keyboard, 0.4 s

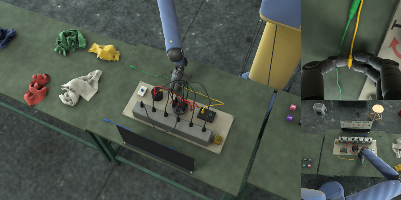R 2 1759 1042, -15 99 1, -35 -4 -94, 14, tips 0 -19 159, 15 17 160, -15 17 160. Base. Camera 2623, -8 88 47, 100 9 0

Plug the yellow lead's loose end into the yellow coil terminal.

> f1 x9 thumb 0 4 0 index 0 -5 0 middle 0 -5 0
